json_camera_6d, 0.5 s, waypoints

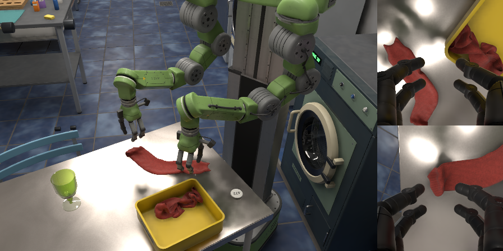R -229 32 1438, 0 79 61, 63 47 -62, 43, tips 18 -30 147, 18 30 147, -18 30 146, -18 -30 147. L 6 138 1265, 1 79 62, -43 56 -71, 44, tips 19 30 147, 18 -30 147, -18 -30 147, -18 30 147. Base. Camera 1016, 0 -79 -61
{"right": {"position": [-0.229, 0.032, 1.438], "rotation": [0.777, -0.386, 0.496, 0.629, 0.474, -0.616], "gripper": 0.043, "thumb": [0.018, -0.030, 0.147], "index": [0.018, 0.030, 0.147], "middle": [-0.018, 0.030, 0.146], "ring": [-0.018, -0.030, 0.147]}, "left": {"position": [0.006, 0.138, 1.265], "rotation": [0.903, 0.262, -0.340, -0.430, 0.560, -0.708], "gripper": 0.044, "thumb": [0.019, 0.030, 0.147], "index": [0.018, -0.030, 0.147], "middle": [-0.018, -0.030, 0.147], "ring": [-0.018, 0.030, 0.147]}, "base": [0.000, 0.000, 0.000]}

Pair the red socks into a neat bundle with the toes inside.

{"right": {"position": [-0.231, 0.030, 1.441], "rotation": [0.777, -0.387, 0.496, 0.629, 0.474, -0.616], "gripper": 0.043, "thumb": [0.018, -0.030, 0.147], "index": [0.018, 0.029, 0.146], "middle": [-0.018, 0.030, 0.146], "ring": [-0.018, -0.030, 0.147]}, "left": {"position": [-0.018, 0.214, 1.178], "rotation": [0.483, 0.534, -0.695, -0.876, 0.300, -0.378], "gripper": 0.044, "thumb": [0.019, 0.030, 0.147], "index": [0.018, -0.030, 0.147], "middle": [-0.018, -0.030, 0.147], "ring": [-0.018, 0.030, 0.147]}, "base": [0.000, 0.000, 0.000]}
